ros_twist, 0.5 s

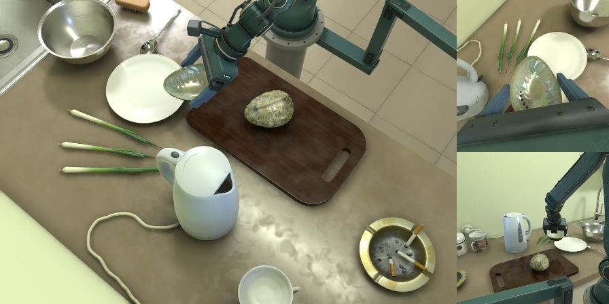R 373 -21 129, 49 -39 -78, -63 -78 0, 94. Camera 793 410 1030, -34 -27 -90, -62 79 0

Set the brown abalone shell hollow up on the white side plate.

twist: {linear: {x: 0.044, y: -0.209, z: -0.048}, angular: {x: 0.00, y: 0.00, z: -0.07}}
gripper: {position: 0.089}
